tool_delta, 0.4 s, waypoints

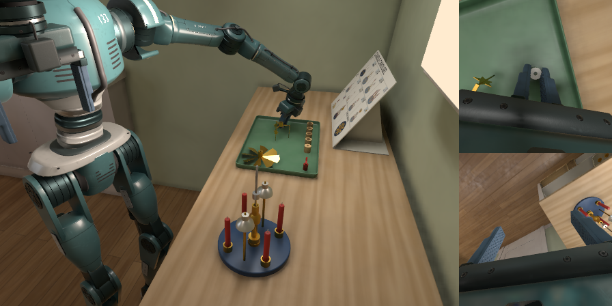R -265 194 415, 0 100 0, 56 0 83, 110. L 211 578 1148, -24 93 27, 72 -1 69, 16. Base. Camera 598, -1 53 85, 100 1 0

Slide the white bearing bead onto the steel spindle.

L518490432501500499484 B500500500
